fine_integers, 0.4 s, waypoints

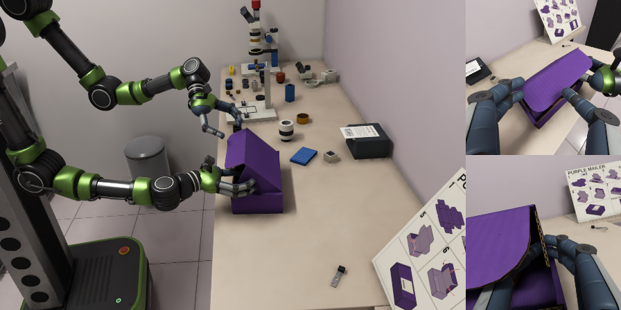R 675 -319 865, 96 -27 -10, -28 -96 -9, 0, tips 0 -5 142, 12 8 143, -12 11 146. L 650 -138 949, 57 -67 -47, -81 -55 -21, 58, tips 0 38 145, 12 -37 147, -12 -37 146. Base. Camera 535 -1136 1482, 10 84 -53, 98 -16 -8
67495,-31889,86483,22051,-4032,20201,0,0,-524,14228,1151,765,14306,-1152,1119,14586,64986,-13754,94923,20918,-12841,13967,5849,0,3826,14508,1152,-3738,14675,-1151,-3727,14638,0,0,0

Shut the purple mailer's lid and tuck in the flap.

67570,-31801,86223,22137,-3993,20129,51,0,777,13529,1151,-846,13595,-1152,267,14183,65054,-13932,95348,20836,-13125,13715,5863,0,3851,14511,1152,-3775,14679,-1151,-3764,14642,-14,3,-8
